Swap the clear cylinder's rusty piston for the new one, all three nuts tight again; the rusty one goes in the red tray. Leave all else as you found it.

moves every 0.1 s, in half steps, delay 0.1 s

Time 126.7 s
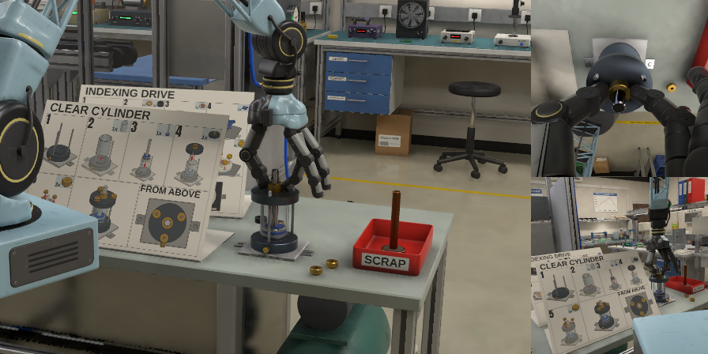C515 R509611676500600500595500468026t500474675i530594676m500524678r470595676e436469624

Rt500499500m500501500
R500500500
Rt500496500i500502499m500505500r500502499
R500498500t500495500m500505500
R500486500m500505500
R500474497t500498500i500508497m500502500r500507496
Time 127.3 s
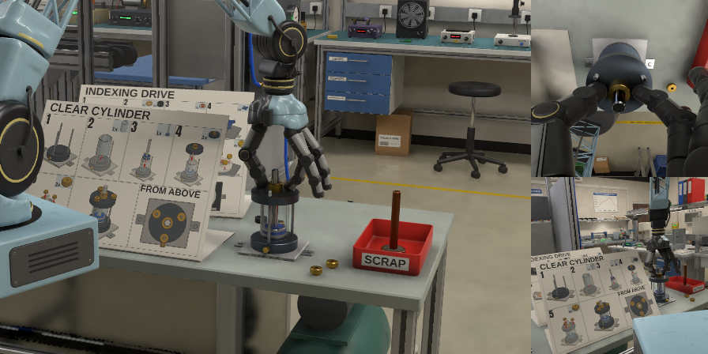C515 R509611676500600500595500467035t500470675i530596675m500528678r470596676e436469624

R497470488i500518490r500516491
R495476474500502500500i500517490r500519488
R496482454500508500500i500516489r500519488
R499484433500516500500i500512491r500514490
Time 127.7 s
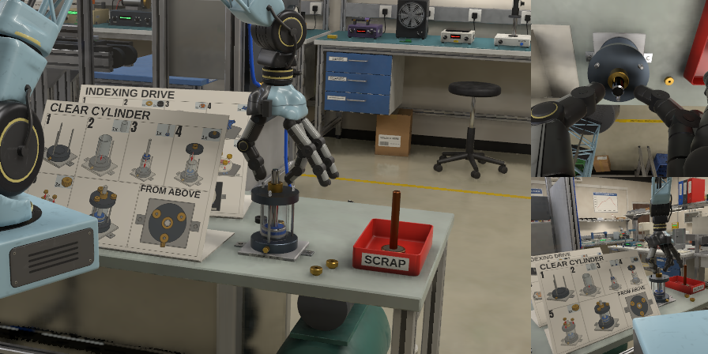C515 R508606672500600501594500467037t500469676i530611667m500530678r470612667e434466620

R512490413500526500500i500509494r500509493
R530498407499534502500i500506495r500504496
R553514419499538502500t500499500i500504497
R570528440499540502500r500504497
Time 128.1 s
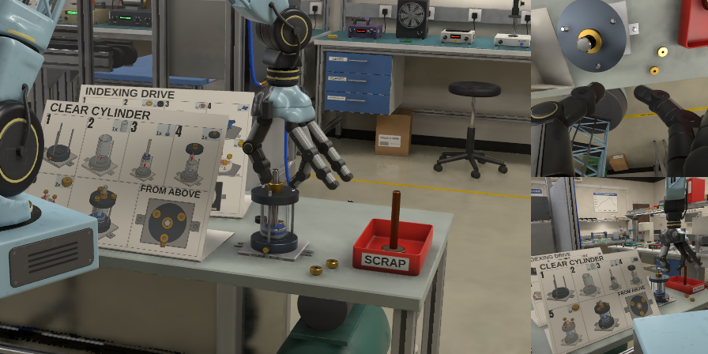C515 R512605656500600501586500449037t500469676i530623659m500530678r470621660e433462613

R580544466498538499500i500504496r500503497
R579558483498538499500i500503498r500505496e554554555
R573576501498538499500i500502498r500502498
R564590509500536500500
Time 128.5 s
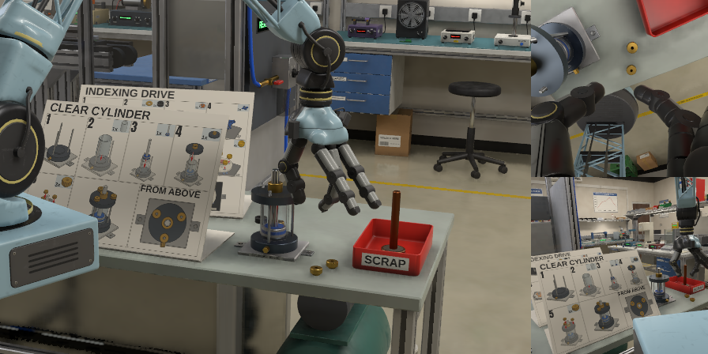C515 R527614649500600500569500428038t500468676i530624658m500530678r470624658e443469619

R548594510501528498500i500501499
R531590506501520498500
R513572505
R503550505501504498500
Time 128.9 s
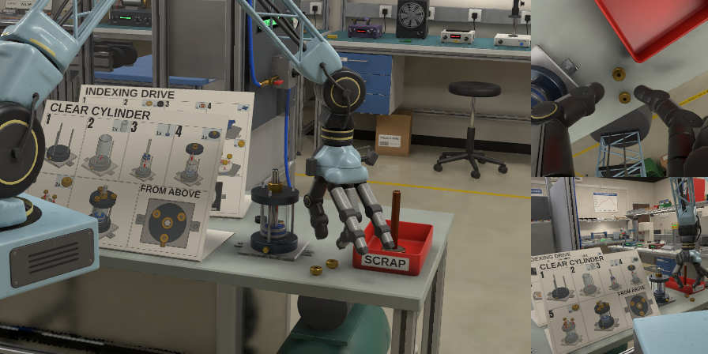C515 R536633651499600499555500416038t500468676i530625657m500530678r470625657e455483630

R502522501
hold
hold
hold
R500512503t500503500m500497500
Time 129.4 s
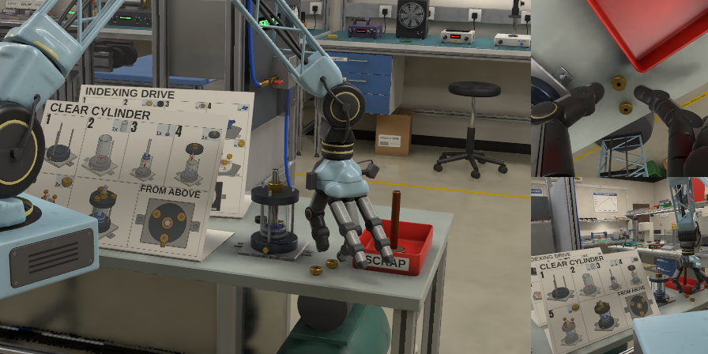C515 R536637651500600500554500416038t500468676i530625657m500530678r470625657e458486632

R502524504t500502500i500499501m500497499r500499501
R500530503t500506499i500495504m500490498r500495504
R502524501t500501500i500500499m500498500r500501500
R500514500t500503499i500500499m500496499r500501500
